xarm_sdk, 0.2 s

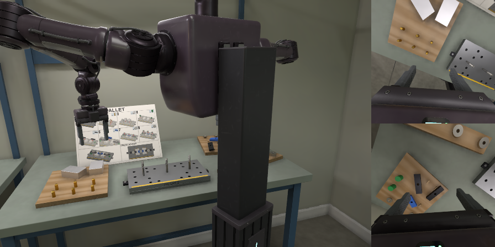R 333 -383 189, 0 0 -100, -28 96 0, 110. L 383 274 224, -1 1 -100, -4 -100 0, 80. Base. Camera -537 547 525, 76 -59 -27, -62 -79 -2
right.set_servo_cartesian([333.4, -382.9, 189.0, 180.0, -0.1, -163.9])
right.set_gripper_position(850)
left.set_servo_cartesian([382.7, 274.4, 224.4, -179.7, 0.5, -2.6])
left.set_gripper_position(619)
base.move(0.0, 0.0, 0.0)

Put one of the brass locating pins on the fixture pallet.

right.set_servo_cartesian([333.0, -382.8, 189.4, 180.0, 0.0, -163.9])
left.set_servo_cartesian([381.4, 285.9, 172.6, -179.9, 0.0, -2.6])
left.set_gripper_position(366)
